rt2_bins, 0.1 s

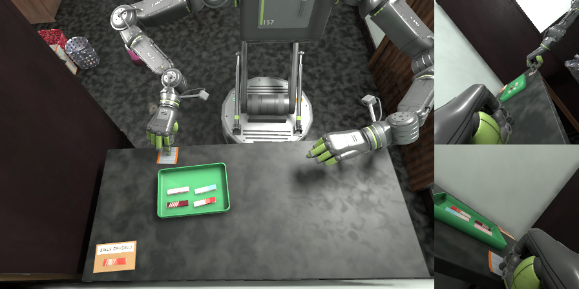R 519 -351 790, 60 -8 -80, 79 -13 60, 0, tips 21 44 80, 18 46 124, 6 43 74, -10 40 66, -22 39 60. L 532 71 825, 16 -57 -80, -22 77 -59, 0, tips 21 -44 80, 18 -47 124, 6 -43 74, -10 -40 67, -22 -39 60. Base. Camera 843 -110 1512, -44 -11 -89, -7 99 -9

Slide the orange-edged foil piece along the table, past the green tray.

0 127 140 128 128 128 128 255 128 128 128 128 128 128 128 128 128 128 128 128 128 128 128 128 128 128 128 128 128 255 128 128 128 128 128 128 128 128 128 128 128 128 128 128 128 128 128 128
